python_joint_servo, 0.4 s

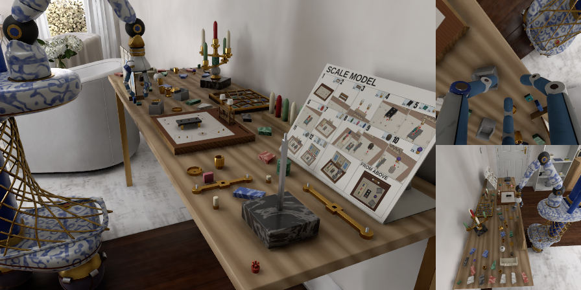R joints 19 33 11 119 -15 29 -108, 440 -89 847, 0 -1 -100, -36 93 -1, 47, tips 0 -30 147, 28 16 147, -28 16 147. Torso joints 538. Base. Camera 179 -1505 1231, 36 84 -40, 92 -39 0
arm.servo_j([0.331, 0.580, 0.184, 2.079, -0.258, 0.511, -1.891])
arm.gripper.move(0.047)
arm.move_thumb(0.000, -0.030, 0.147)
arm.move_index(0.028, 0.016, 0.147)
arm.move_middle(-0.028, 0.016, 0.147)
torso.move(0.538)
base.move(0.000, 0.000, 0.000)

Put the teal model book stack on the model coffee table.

arm.servo_j([0.126, 0.610, 0.210, 2.070, -0.290, 0.503, -1.757])
arm.gripper.move(0.033)
arm.move_thumb(0.000, -0.023, 0.145)
arm.move_index(0.018, 0.011, 0.144)
arm.move_middle(-0.018, 0.010, 0.144)
